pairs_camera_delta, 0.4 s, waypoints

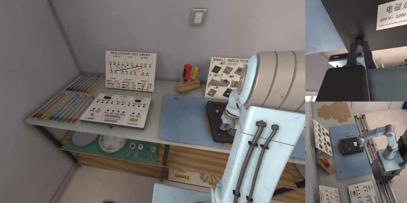R 367 135 613, 0 75 67, 99 10 -12, 14. Base. Camera 598, 0 -74 -67

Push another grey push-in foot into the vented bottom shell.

position x=+0 y=+5 z=+4 grip=-14 | base forward=+0 left=+0 turn_left=+0.0
